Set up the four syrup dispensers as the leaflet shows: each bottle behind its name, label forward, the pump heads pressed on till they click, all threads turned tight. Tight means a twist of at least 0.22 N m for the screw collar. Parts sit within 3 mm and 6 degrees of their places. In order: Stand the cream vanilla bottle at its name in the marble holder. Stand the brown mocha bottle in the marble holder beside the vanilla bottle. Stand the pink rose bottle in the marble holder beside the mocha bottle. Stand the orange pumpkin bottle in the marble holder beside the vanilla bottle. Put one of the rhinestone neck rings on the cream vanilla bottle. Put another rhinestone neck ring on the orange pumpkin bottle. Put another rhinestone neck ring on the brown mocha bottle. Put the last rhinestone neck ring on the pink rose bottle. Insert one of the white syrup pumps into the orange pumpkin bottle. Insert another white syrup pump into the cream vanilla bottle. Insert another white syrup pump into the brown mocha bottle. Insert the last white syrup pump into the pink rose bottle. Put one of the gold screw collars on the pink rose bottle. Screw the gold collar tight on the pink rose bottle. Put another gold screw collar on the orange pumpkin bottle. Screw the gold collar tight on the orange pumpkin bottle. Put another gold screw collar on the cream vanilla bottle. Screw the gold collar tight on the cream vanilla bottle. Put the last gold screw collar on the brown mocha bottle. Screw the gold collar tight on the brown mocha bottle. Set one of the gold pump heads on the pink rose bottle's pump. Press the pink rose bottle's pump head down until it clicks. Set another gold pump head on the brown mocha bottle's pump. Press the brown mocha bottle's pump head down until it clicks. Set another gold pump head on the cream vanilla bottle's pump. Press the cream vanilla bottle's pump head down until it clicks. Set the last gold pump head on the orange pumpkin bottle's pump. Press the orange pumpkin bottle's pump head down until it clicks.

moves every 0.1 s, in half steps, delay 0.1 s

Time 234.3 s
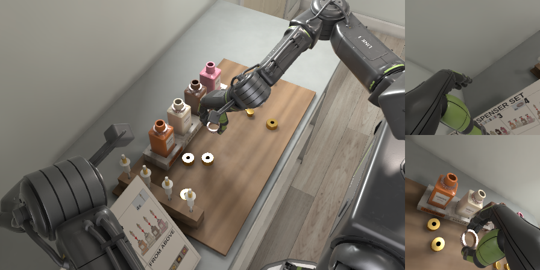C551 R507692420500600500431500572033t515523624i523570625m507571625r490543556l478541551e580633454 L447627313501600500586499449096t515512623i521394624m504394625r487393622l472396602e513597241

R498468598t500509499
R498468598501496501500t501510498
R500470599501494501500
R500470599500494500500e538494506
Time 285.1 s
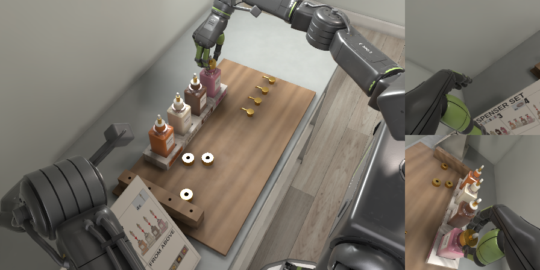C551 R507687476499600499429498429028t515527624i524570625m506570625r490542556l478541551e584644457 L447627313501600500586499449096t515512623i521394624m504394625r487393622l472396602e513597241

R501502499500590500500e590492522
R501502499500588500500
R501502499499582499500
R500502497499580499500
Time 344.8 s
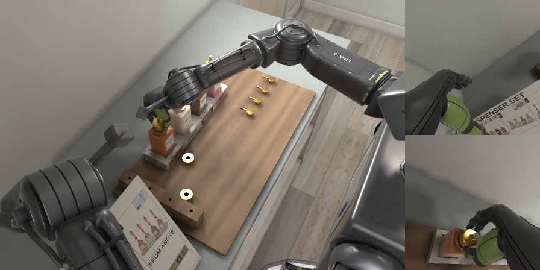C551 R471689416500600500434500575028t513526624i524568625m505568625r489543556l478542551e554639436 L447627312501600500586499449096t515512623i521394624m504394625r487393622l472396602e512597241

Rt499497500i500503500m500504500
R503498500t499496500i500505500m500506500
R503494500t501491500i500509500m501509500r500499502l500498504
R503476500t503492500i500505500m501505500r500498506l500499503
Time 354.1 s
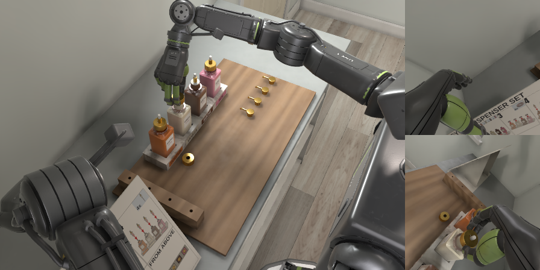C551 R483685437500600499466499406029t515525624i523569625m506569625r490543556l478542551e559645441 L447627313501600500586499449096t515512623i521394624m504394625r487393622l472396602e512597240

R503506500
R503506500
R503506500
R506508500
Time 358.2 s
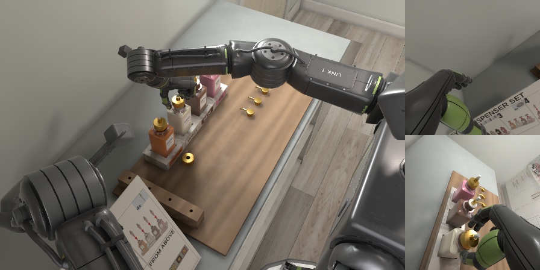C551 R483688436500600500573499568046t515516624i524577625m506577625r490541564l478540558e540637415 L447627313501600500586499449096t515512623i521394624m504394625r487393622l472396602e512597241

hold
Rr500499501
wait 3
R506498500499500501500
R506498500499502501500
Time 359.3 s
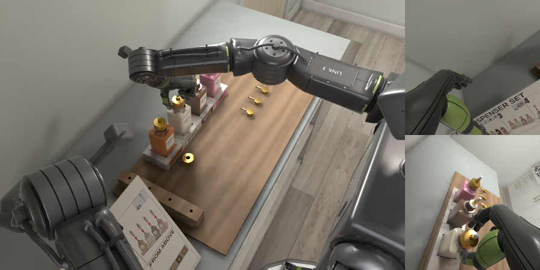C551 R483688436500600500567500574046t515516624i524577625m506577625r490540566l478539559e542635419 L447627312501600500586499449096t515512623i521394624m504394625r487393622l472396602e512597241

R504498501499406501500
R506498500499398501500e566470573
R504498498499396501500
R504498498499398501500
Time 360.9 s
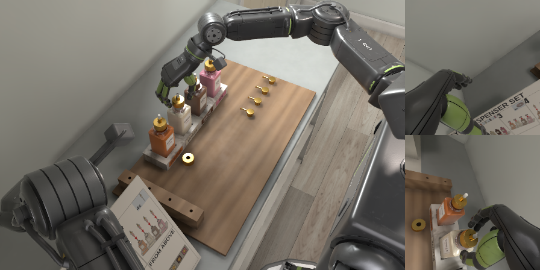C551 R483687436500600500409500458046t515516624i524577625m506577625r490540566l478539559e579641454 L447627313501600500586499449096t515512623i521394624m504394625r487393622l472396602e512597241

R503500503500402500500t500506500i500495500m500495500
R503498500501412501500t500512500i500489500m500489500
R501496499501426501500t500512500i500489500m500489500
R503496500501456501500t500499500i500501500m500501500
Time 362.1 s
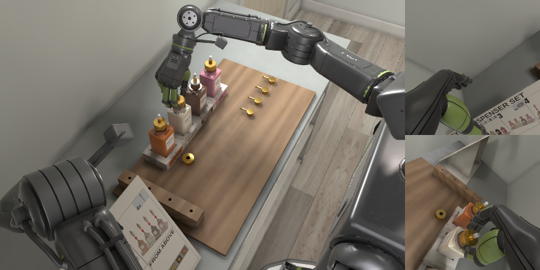C551 R483688437501600501443501418028t515526624i524570625m506570624r490540561l479540555e567648448 L447627313501600500586499449096t515512623i521394624m504394625r487393622l472396602e512597240

R504498498499550501500r500501497l500501498
R501500499499534501500l500501498
R501500499500528500500t503521494i498489498m500490497
R503498500500528500500t503517495i499491498m500492498r499501499l500501499
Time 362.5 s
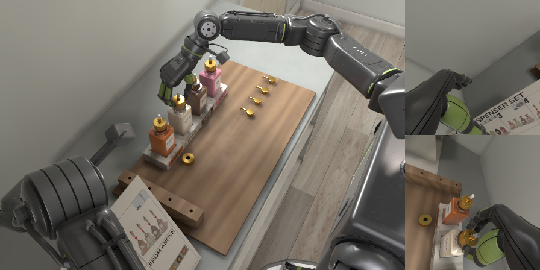C551 R483688437500600500414500450028t515527624i524569625m506569624r491541557l479541552e577647454 L447627313501600500586499449096t515512623i521394624m504394625r487393622l472396602e512597241

R504500498500528500500t503518495i499490498
R504500498500528500500r499501499
R503500500500530500500t503519495m500491497r500502499
R501500499500550500500t503522493i498488497m500489496
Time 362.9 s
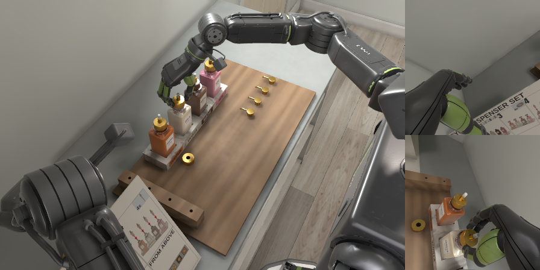C551 R484688437500600500405500469028t515526624i524570625m506569625r490542556l478542551e580646455 L447627313501600500586499449096t515512623i521394624m504394625r487393622l472396602e512597241

R501502499501572499500t504525492i498486497m500488496
R501502499501584499500t504526491i498486496m500487496
R501502499500590500500
R501502499500594500500m499488496
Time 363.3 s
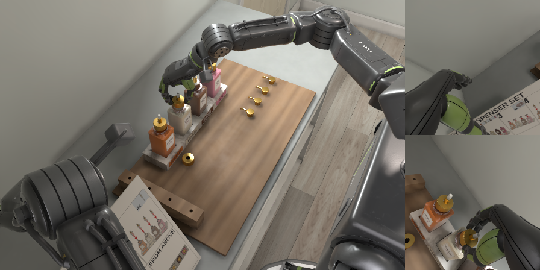C551 R483688436500600500402500517028t515526624i524569625m506569624r490543556l478542551e581642455 L447627313501600500586499449096t515512623i521394624m504394625r487393622l472396602e512597241

R500502500500600497500
R500502500500606497500
R501502501501608499500e419496446
R501502501501608499500
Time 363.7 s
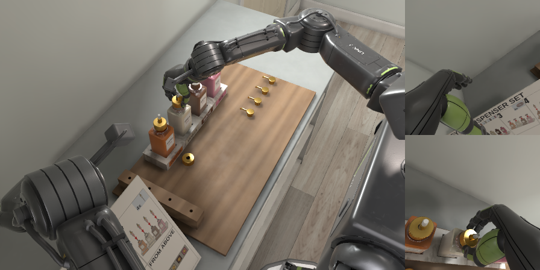C551 R483688436500600499440501580028t515526624i524569625m506568624r490543556l478542551e569641449 L447627313501600500586499449096t515512623i521394624m504394625r487393622l472396602e512597241

R503504500500610497500e416500426
R506504500500608497500e426476421
R506504500500602497500e431466416
R504502501500596497500e438484411
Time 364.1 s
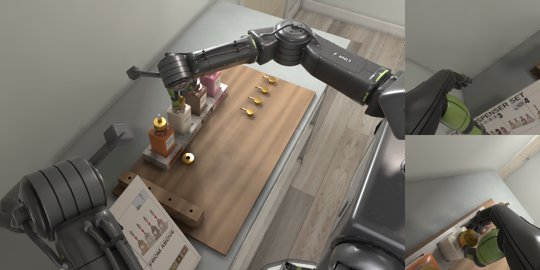C551 R483688436499600499517501598028t515526624i524569625m506568624r490543556l478542551e552638434 L447627312501600500586499449096t515512623i521394624m504394625r487393622l472396602e512597241

R503502503499578499500
R503502503500556500500t503523493i498489497m500491497
R504502501500532500500t501510498i499495499m500496499
R506502500t500499500i500501500m500501500
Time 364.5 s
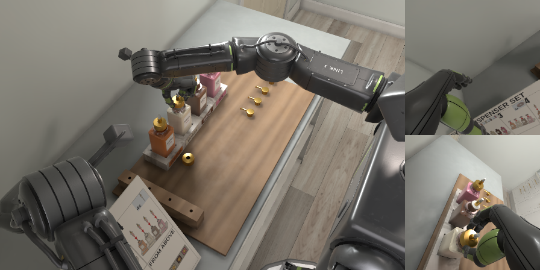C551 R483688436499600500569500572028t515526624i523569625m506568624r490543556l478542551e542637419 L447627312501600500586499449096t515512623i521394624m504394625r487393622l472396602e512597241

R506502500499502499500t500497500i501503500m500503500e495494487
R506502500499502499500t501496500i500505500m500504500e493496487
Rt501493500i500507500m500508500r500498504l501498502
Rt501493500i500505500m500505500r500499504l500499503
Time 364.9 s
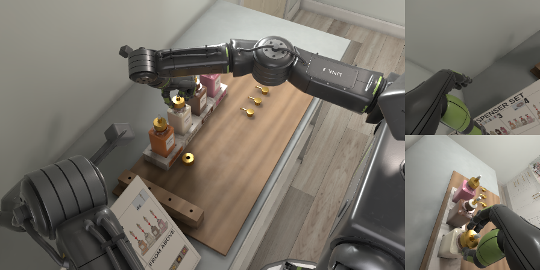C551 R483688437500600500573500568035t515522624i524572625m506571624r490543556l478542551e541637416 L447627313501600500586499449096t515512623i521394624m504394625r487393622l472396602e512597241

Rt500496500r500498507l501498505
Rl500499504
Rm501501500r500500503
R504496501t500501500r500500502l500500502
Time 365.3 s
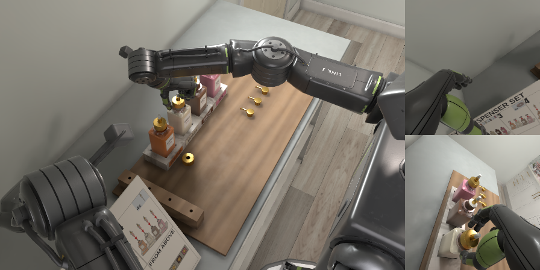C551 R483689436500600500573500568046t515516624i524577625m506576625r490541563l479540556e541637416 L447627313501600500586499449096t515512623i521394624m504394625r487393622l472396602e512597241

Rr500500502
R504496501500478500500l500500502
R504498501500450500500r500500502
R506498503499424501500m500500501e546472571
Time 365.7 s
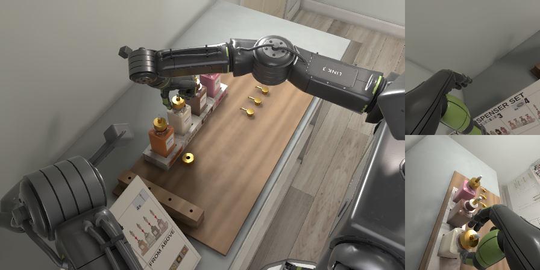C551 R483688436500600500568500573045t515517624i524577625m507577625r490541565l478540558e542636418 L447627312501600500586499449096t515512623i521394624m504394625r487393622l472396602e512597241

R506498500499406501500l501499501
R506498500500400500500
R504498498500398500500e563480565
R503498500499396501500
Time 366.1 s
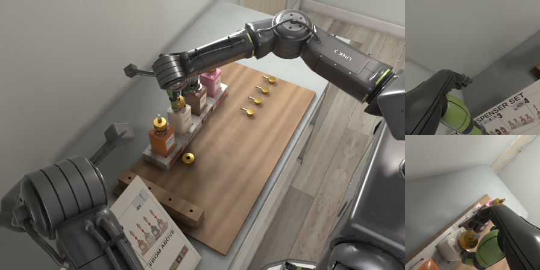C551 R483688437500600500509500600045t515517624i524577625m507577625r490541566l479539560e554631435 L447627313501600500586499449096t515512623i521394624m504394625r487393622l472396602e512597241

R503498500497398500500e571494559
R504498498499398501500
R504498498499398501500
R504498501499402501500e559514537
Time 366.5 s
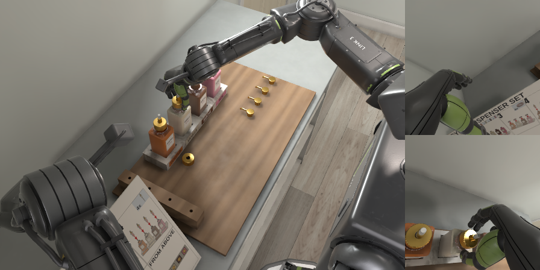C551 R483688436501600500443501582045t515517624i524577625m507577626r490541566l479539560e570629448 L447627313501600500586499449096t515512623i521394624m504394625r487393622l472396602e512597241

R503496503499410501500e546504524
R501496501499418501500
R501498501499424501500
R503498503497426500500
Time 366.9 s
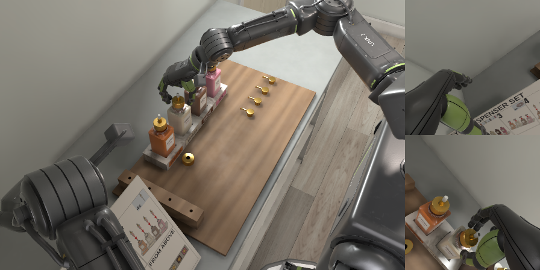C551 R484688436501600501403501524045t515517624i524577625m507577626r490541566l479539560e580631454 L447627313501600500586499449096t515512623i521394624m504394625r487393622l472396602e512597241

R503498503499426501500
R501498501499422501500e480562495
R503498500499420501500e459572483
R503500503500412500500e441554466
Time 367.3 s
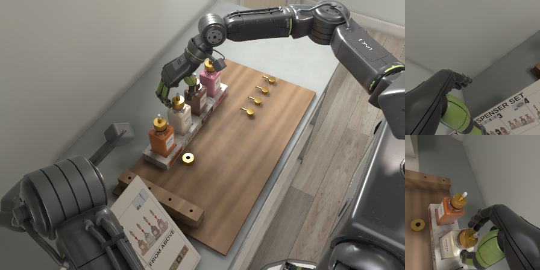C551 R483688437501600500408501460045t515517624i524577625m507577626r490541566l479539560e579641454 L447627313501600500586499449096t515512623i521394624m504394625r487393622l472396602e512597241

R503500503501402501500t500503500i500497500m500496499
R503498500501408501500t500512500i500489500m500488499
R503498500501422501500i500489500m500488500
R503496500500450500500t500501500i500499500m500501500
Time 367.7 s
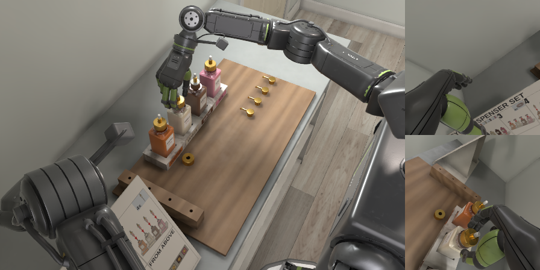C551 R484688437500600500447500415042t515518624i524575625m507575625r490541566l479539560e564647445 L447627313501600500586499449096t515512623i521394624m504394625r487393622l472396602e512597241

Rt500506498i499500499m500500498r500500498l500500499
Rt500518494i499495498m499494496r500500497l500500497
R506498503503502500500t502526492i498488497m499488496
R504496501503520500500t502523492r500500497l501500497
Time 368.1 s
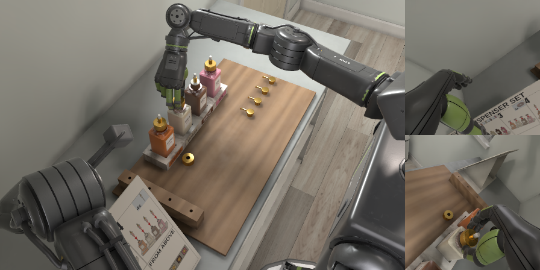C551 R483688437501600499474500403030t516526624i523571625m506571624r490541565l479539559e556646438 L447627312501600500586499449096t515512623i521394624m504394625r487393622l472396602e512597240

R504496498500546500500t502524492i499485497m500485496r500500497
R506498500500572500500t502525492r500500497l501501498
R506498500500588500500r500500497l500500498e585508559
R506500500500594500500t503526491l500500498
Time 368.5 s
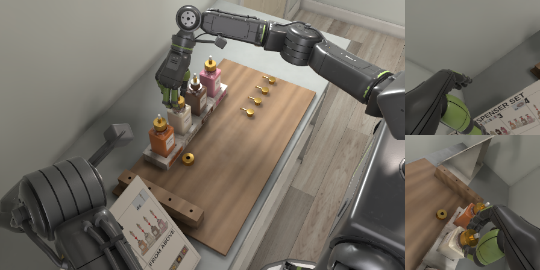C551 R483688437501600500446501416028t515527624i524569625m506570625r490540561l479539555e567649447 L447627313501600500586499449096t515512623i521394624m504394625r487393622l472396602e512597240

R503500500500590500500r500500497l500500498
R501500499500586500500e543476521
R501502499500584500500
R503502500500582500500t505526491r499501498l500501499e510486504 Le499500501
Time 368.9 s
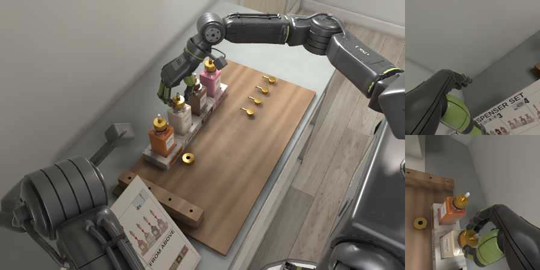C551 R483688436501600500405501469028t514526624i524568625m507570625r491540558l479539553e580646455 L447627313501600500586499449096t515512623i521394624m504394625r487393622l472396602e512597241

R503502500500584500500
R503502500500590500500
R503502500501594499500r500502499l500501499
R501502501500600497500
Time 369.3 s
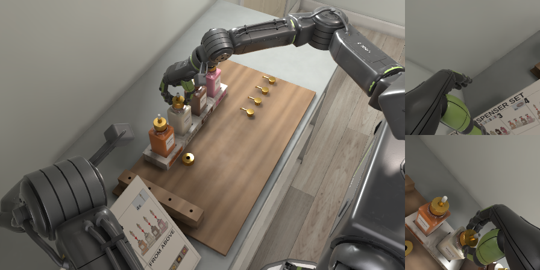C551 R483688436500600500405500532028t516526624i524569625m507569625r490541557l479540552e579642455 L447627313501600500586499449096t515512623i521394624m504394625r487393622l472396602e512597241

R501502501500606497500e424492455
R501502501500608497500
R501502501501608499500
R503504500501608499500e419498429
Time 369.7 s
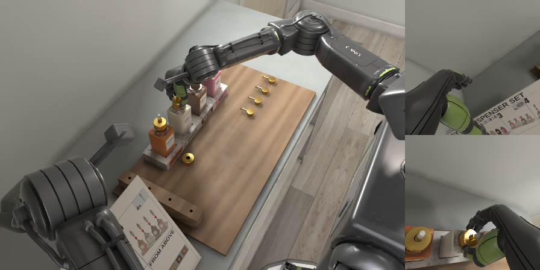C551 R483688436499600499456501590028t516526624i524568625m507569625r490543556l478541551e565641446 L447627312501600500586499449096t515512623i521394624m504394625r487393622l472396602e512597241

R506504500500608497500e421474420
R506504500498602496500e433466417
R504502501499596499500e435484414
R504502501499580499500
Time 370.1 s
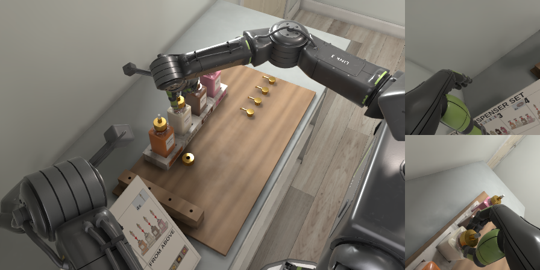C551 R483688436499600500533500594027t516526624i524568625m507569625r490543556l478541551e549637430 L447627312501600500586499449096t515512623i521394624m504394625r487393622l472396602e512597241

R504502501499558499500t503524492i498489497m499488496
R506502500500534500500t501511498i499495499m500495499e475506454
R504502498500514500500t500499500i500501500m500501500 Le499500501
Rt500498500i500503500m500503500
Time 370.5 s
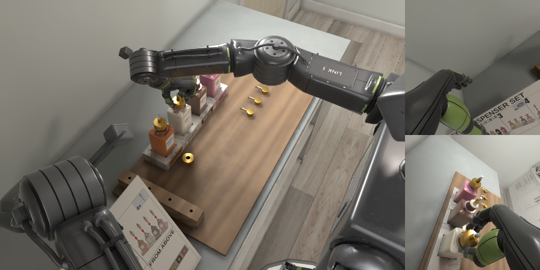C551 R483688437500600501572500570028t516525624i524568625m506569625r490543556l478541551e541637417 L447627313501600500586499449096t515512623i521394624m504394625r487393622l472396602e512597241

R504502501497502500500t501497500i500505500m500505500
Rt501492500i500508500m500508500r500498502l500499502
Rt500492500i500506500m500505500r500498506l501498505
Rr500500505l500499504
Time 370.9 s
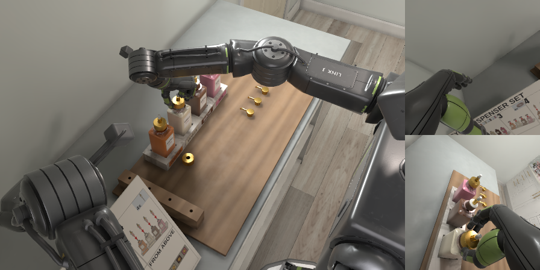C551 R483689437500600500573500568039t516520624i524574625m506575625r490542556l478541551e541637416 L447627313501600500586499449096t515512623i521394624m504394625r487393622l472396602e512597241

Rt499499500r500500503
R504498498r500500502l500500502
Rr500500502
R503496500t500501500r500500502
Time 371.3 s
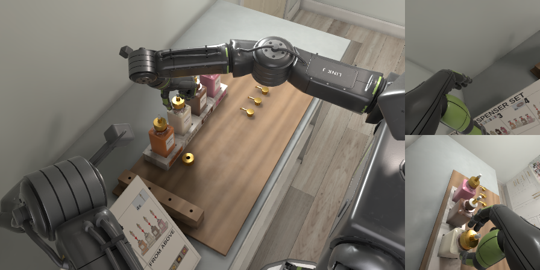C551 R483689436500600500573500568046t515516624i524577625m506577625r490541562l478540556e541637416 L447627312501600500586499449096t515512623i521394624m504394625r487393622l472396602e512597241

R504496501500480500500r500500502l500500502
R504496501500452500500r500500502
R506498503500426500500
R504498501499408501500r500499501l501500501
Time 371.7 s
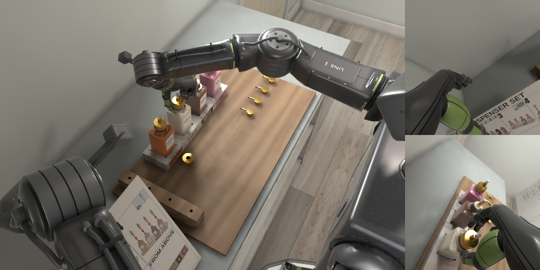C551 R483689436500600500554500584046t515516624i524577625m506577625r490541565l478540558e544635422 L447627312501600500586499449096t515512623i521394624m504394625r487393622l472396602e512597241

R506498500499402501500r500499501e561470572
R504498498499402501500
R504498498500400500500
R504498498500400500500e569492558
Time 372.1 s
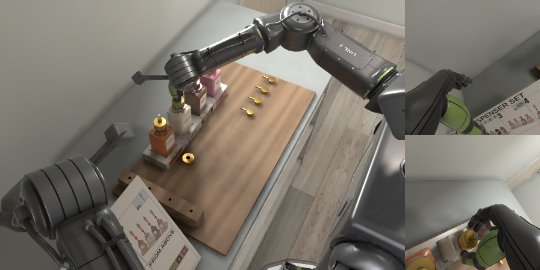C551 R483689436500600500482500598046t515516624i524577625m506577625r490540566l479539559e557630438 L447627313501600500586499449096t515512623i521394624m504394625r487393622l472396602e512597241

R503498500499402501500
R503498500497402500500
R504498501497402500500
R504498501499404501500e552512530
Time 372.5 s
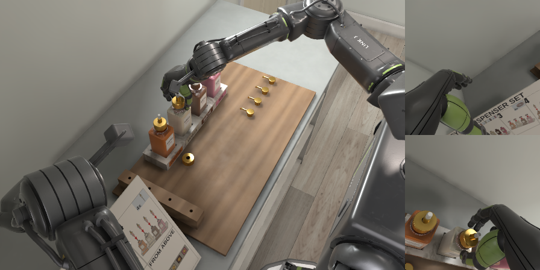C551 R483689436501600500419501559046t515516624i524577625m506577625r490540566l479539559e572630450 L447627313501600500586499449096t515512623i521394624m504394625r487393622l472396602e512597241

R504496501497410503500
R501496501497420503500e522516512
R500498503499426501500
R501498501499426501500
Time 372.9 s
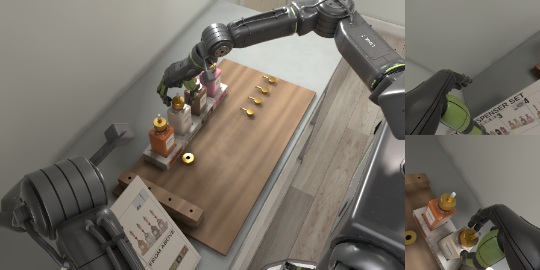C551 R484689436501600500400501497046t515516624i524577625m506577625r490540566l479539559e581633455 L447627313501600500586499449096t515512623i521394624m504394625r487393622l472396602e512597241

R501496501499426501500e479556496
R501496501499422501500e464568485 Le499498501
R503500503500414500500
R504502501500410500500t500507500i500493500m500494500
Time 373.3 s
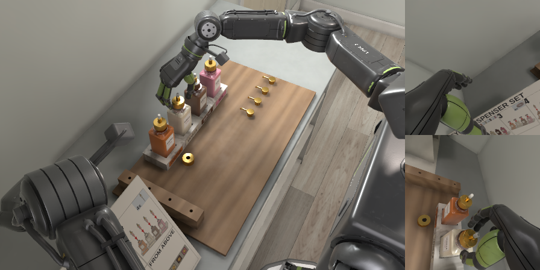C551 R484688437501600500418501442046t515516624i524577625m506577625r490540566l479539559e578644454 L447627313501600500586499449096t515512623i521394624m504394625r487393622l472396602e512597241

R503496500500416503500t500512500i500488500m500489500
R503498500501432501500t500511500i500488500m500489500
R503498500501462501500t500501500i499501500m500501500
Rt500510497i499499499m500499498r500500498l500500499
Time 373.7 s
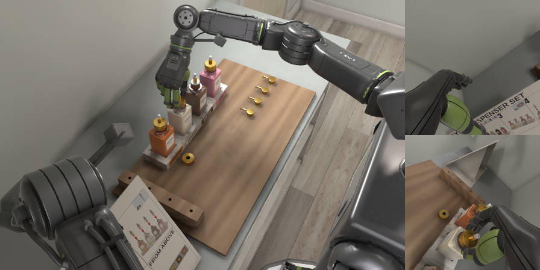C551 R483688437500600500462500408030t516523625i524568626m506569626r490540566l479539559e562646444 L447627313501600500586499449096t515512623i521394624m504394625r487393622l472396602e512597241

R506498503501500499500t501521493i498493497m500494496r500500497l500500497
R506498503501508499500t502524491i498488496m500489495r500500497
R503498500500532500500t502521493r500500497l501501498
R503496500500556500500t502524492i498484496m499485496r500500497l501501498
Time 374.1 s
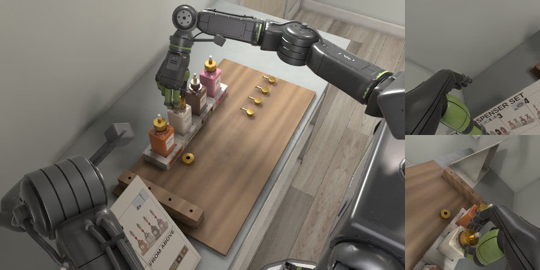C551 R484689437501600500458501409028t515527623i523570625m506570624r490540563l479540556e561646443 L447627313501600500586499449096t515512623i521394624m504394625r487393622l472396602e512597241

R506496500500576500500r500500497l501501498e571500548
R504498498500588500500r500500497l500500498
R504498498499570501500
R503498500499544501500t503526491r500501497l500500498
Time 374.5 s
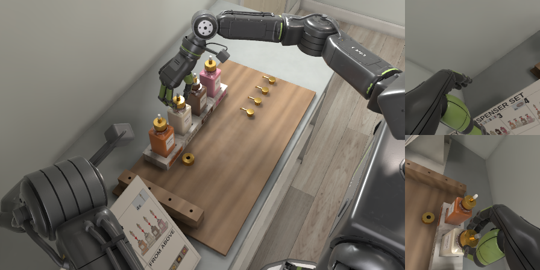C551 R484689437501600500416501445027t515527624i523568625m505569625r490540559l479540554e575646453 L447627313501600500586499449096t515512623i521394624m504394625r487393622l472396602e512597240

R503500500500532500500
R501500499500528500500e509484505
R503498500500526500500r499501499l500501499
R503498500500526500500
